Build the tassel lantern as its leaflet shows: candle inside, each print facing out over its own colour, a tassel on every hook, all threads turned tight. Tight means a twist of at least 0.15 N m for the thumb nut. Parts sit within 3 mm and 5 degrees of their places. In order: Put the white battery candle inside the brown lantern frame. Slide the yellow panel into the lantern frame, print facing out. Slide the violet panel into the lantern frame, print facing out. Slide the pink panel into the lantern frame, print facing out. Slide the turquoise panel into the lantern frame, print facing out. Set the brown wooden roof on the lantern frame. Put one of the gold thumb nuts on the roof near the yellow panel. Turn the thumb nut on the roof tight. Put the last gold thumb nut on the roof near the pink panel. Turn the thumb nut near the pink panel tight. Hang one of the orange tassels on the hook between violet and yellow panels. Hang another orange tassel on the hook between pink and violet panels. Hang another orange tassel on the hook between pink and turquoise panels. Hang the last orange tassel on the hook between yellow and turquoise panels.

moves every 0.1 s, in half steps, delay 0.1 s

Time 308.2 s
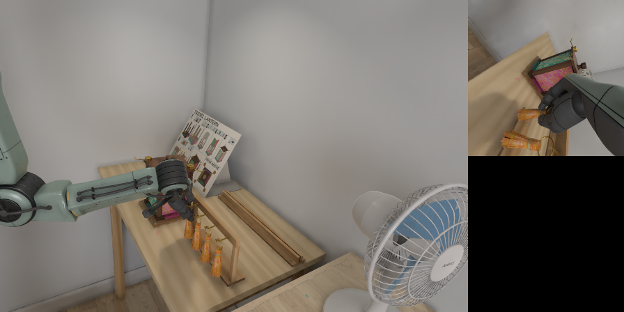C522 R478635449544587525451500587008t519542649i530569650m508569650r487548573e389597396

R496490499r500501497
R493480495r500501497
R484478489
R473478483500498498500i498495498m500497498r500501498
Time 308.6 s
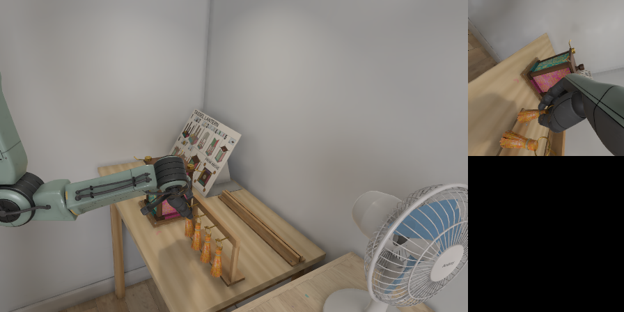C522 R477632449544587524451500587007t519543649i532568651m508569650r487549570e389597396

R460472485501496496500
R453460491501496492500r500502498
R455440510503492486500t501508498i499494498m500497499
R462420530504486478500t501509498
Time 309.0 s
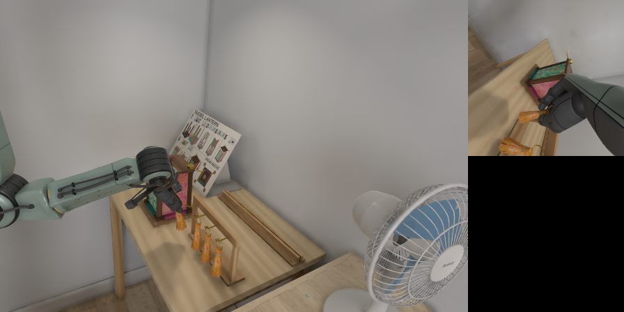C522 R468624446547584527449502586006t519543648i531568650m508568649r486551568e381598394

R466414543504482476500
R467416549504480478500t501509497
R469420555506480481500m500496498
R470426562505478483500
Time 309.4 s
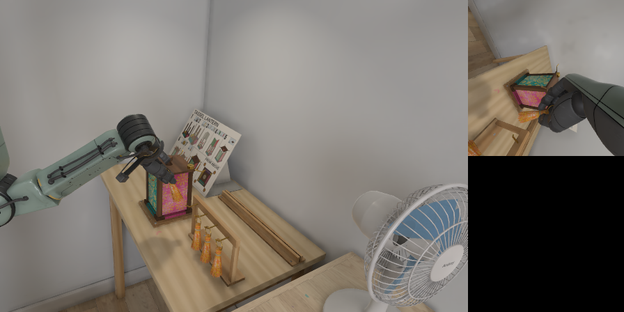C522 R461605456557574536439509578006t519543649i531568650m508569649r486552567e378598394

R477434571505474485500
R485440581504472489500
R496454589503472494500
R507468597502472498500
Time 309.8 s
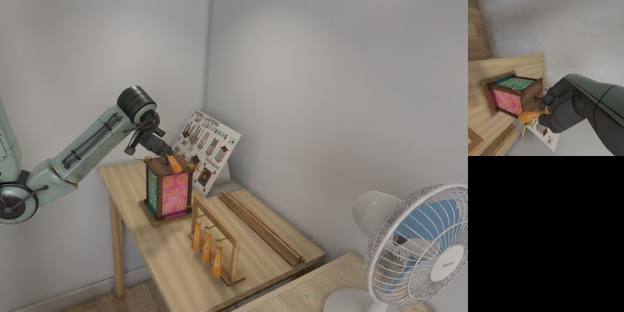C522 R456590473556567548426514566006t519543648i531568650m508568649r486552567e386597398

R516478601499474504500
R520482603497476508500
R522484604494478509500t502509498i498493498
R524486604492480511500
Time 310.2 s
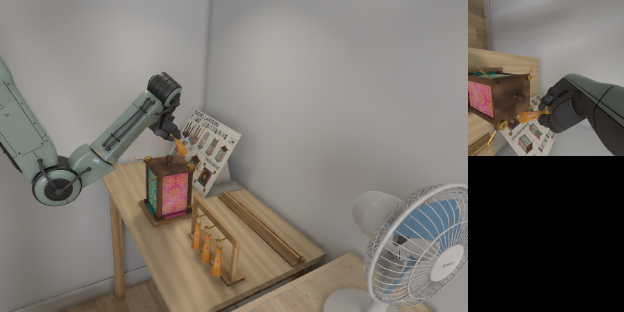C522 R459586495544570556415513551006t519543648i531568650m508568649r486552567e403592411

R522484604490482512500
R518482603489482514500
R513480598487484516500
R509476593487486516500
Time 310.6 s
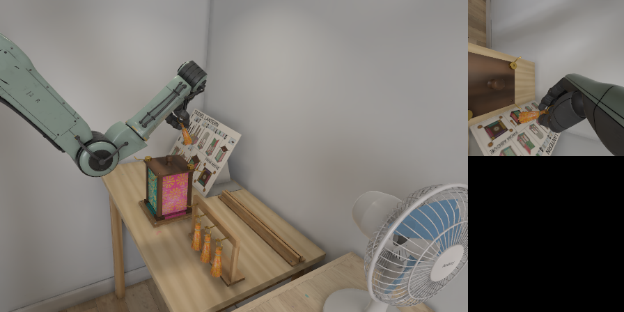C522 R462582518529578555408508537006t519543649i531568650m508568649r486552567e419581430

R507488585487486514500
R503508574487488514500
R502534555490492510500
R501570527497496506500
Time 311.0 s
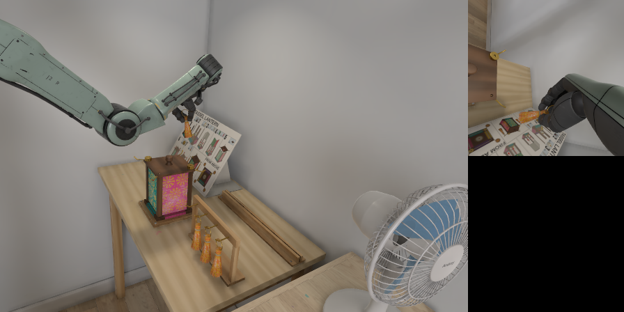C522 R462582535515586549404501527006t519543649i531568650m508568649r486552567e428565446

R503598507500500502500
R503608496
R503604496i499493497m500497499
R501602496
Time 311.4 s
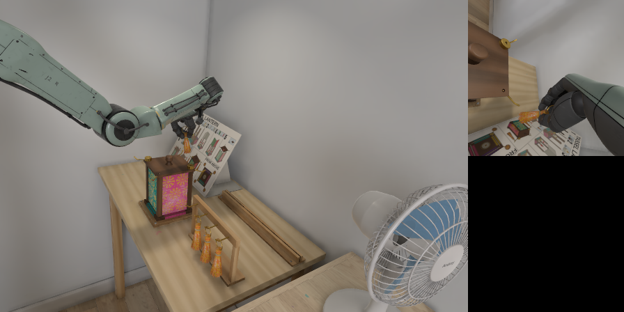C522 R462603537513587548404500526006t519543649i531568650m508568649r486552567e427566446

R499582494
R497550483
R498524479
R498508487
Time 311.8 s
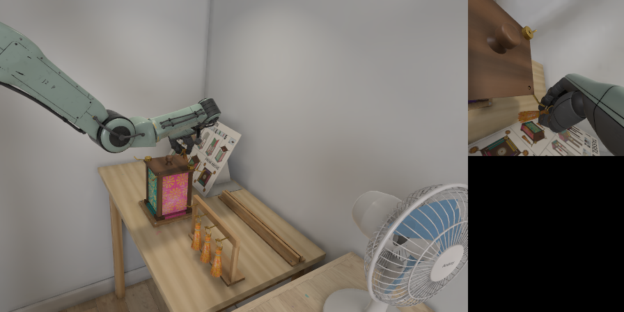C522 R462618535513587548404500527006t519543649i531568650m508568649r486552567e425570443

hold
hold
hold
R499500496498506502500
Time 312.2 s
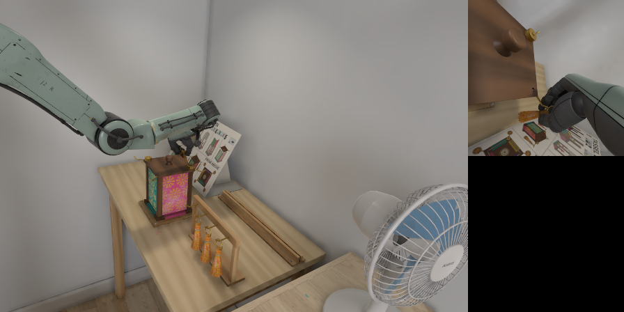C522 R462618535514587548404500527006t519543649i531568650m508568649r486552567e424571442

R498500491495512505500
R498500487492518509500
R499498486490524508500
R497502483490524508500
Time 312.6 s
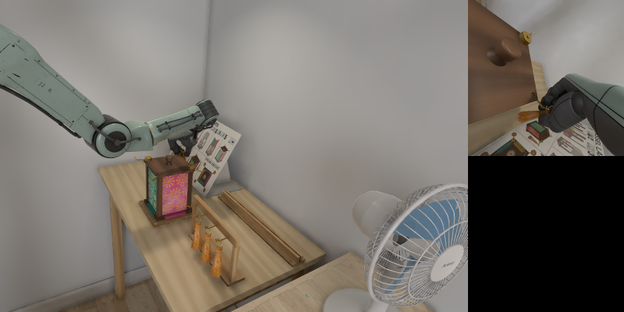C522 R461618532515589543407497537006t519543649i531568650m508568649r486552567e423572441

R497504483492518509500
R497508481495510505500
R496512479498504502500
R495514483
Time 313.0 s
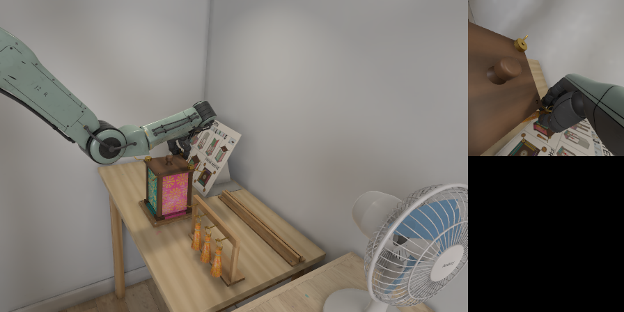C522 R461620528515592536412495548006t519543649i531568650m508568649r486552567e421576438

R498514491
R500514498
R500512500
R500508500
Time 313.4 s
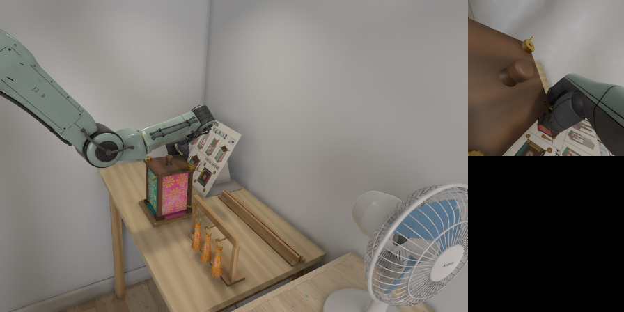C522 R460623526515592536412495548006t519543649i531568650m508568649r486552567e419577436

hold
hold
Rt502507498i499494498m500499500
Rt501502499i499498499
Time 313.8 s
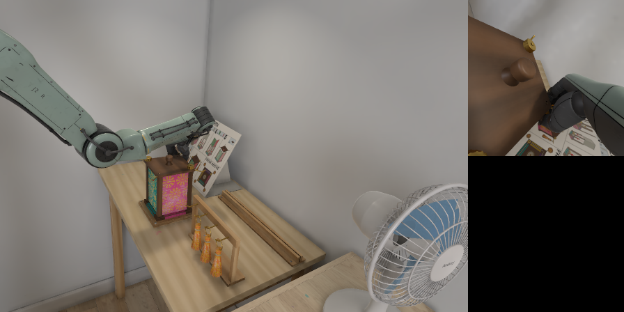C522 R460623526515592536412495548006t519543649i531567650m508568649r486552567e419578436

Rt500499500i500501500m500501500
hold
Ri500501500m500501500
Rt500499500i500501500m500501500
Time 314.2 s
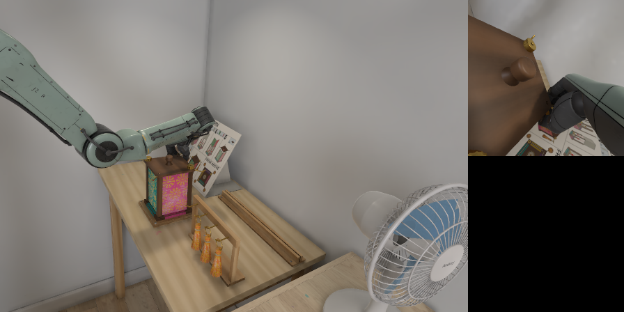C522 R460624526515592536412495548009t518541649i531569650m508569649r486552567e419578436

Rt500497500i500503500m500504500
Rt501493500i500508500m500508500r500499503
Rt501492500i500510500m500510500r500499506
Rm500507500r500499506
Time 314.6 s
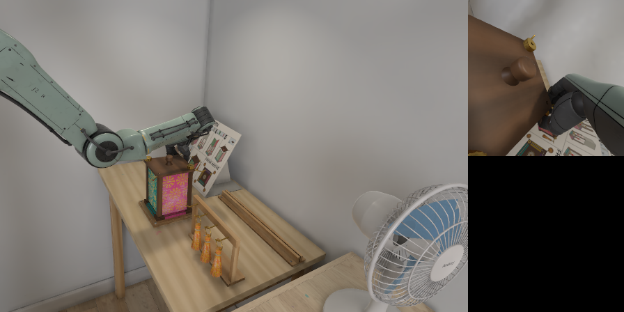C522 R460624526515592536412496548019t519537649i531574650m508575649r487551569e419578436

Rr500499507
Rr500499506
Rr500498505
Rr500499503
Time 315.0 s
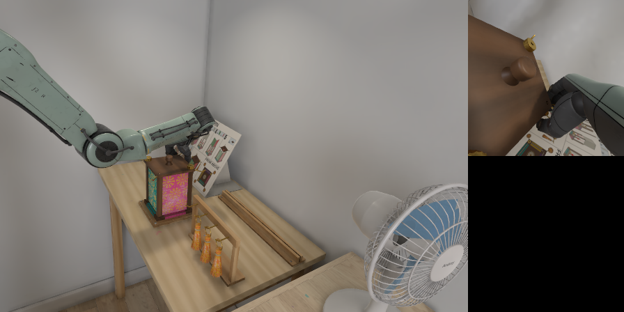C522 R460624526515592536412496548028t519532649i531580650m508580649r487550577e419578436

hold
hold
hold
hold
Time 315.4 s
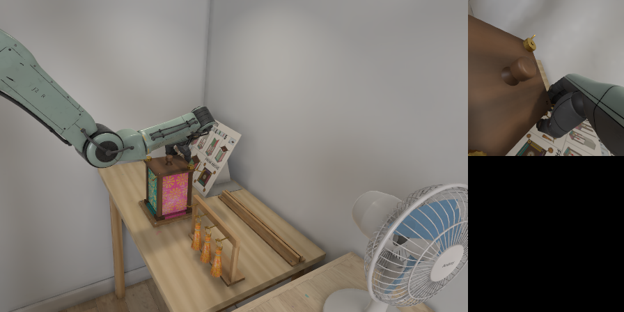C522 R460624526515592536412496548029t519532649i531580650m508580649r487549579e419578436

R505496517
R510492534
R512482543
R511472541
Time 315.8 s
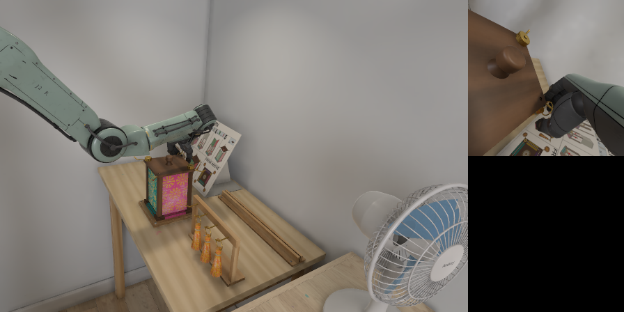C522 R462622531515592536412495548029t519532649i531580650m508580649r487549579e421575439

R509468530
R505472517
R503484507
R502494502
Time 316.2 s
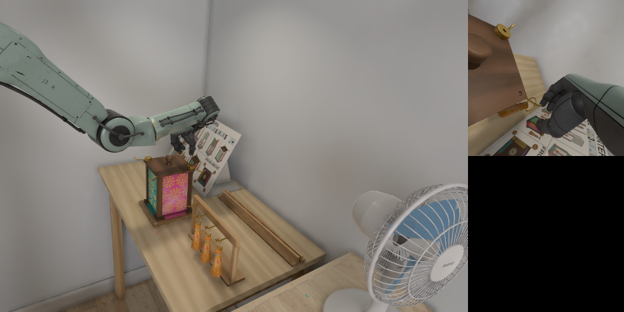C522 R463616537515592536412496548029t519532649i531580650m508580649r487549579e424570444

hold
hold
R500494500
R500482500e498486498
R500468500e498470498
